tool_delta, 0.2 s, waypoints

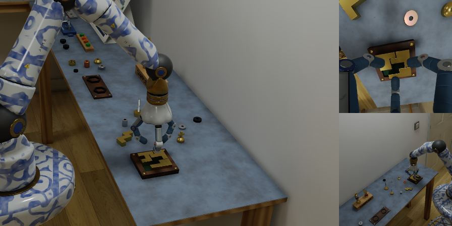R 22 825 1262, 2 100 -1, 95 -2 -32, 44, tips 0 -31 133, 28 16 133, -24 14 133. Base. Camera 881, 4 49 87, 100 -8 0

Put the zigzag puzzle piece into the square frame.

R534446499501500499499t500501500i499499500m498501500 B500500500
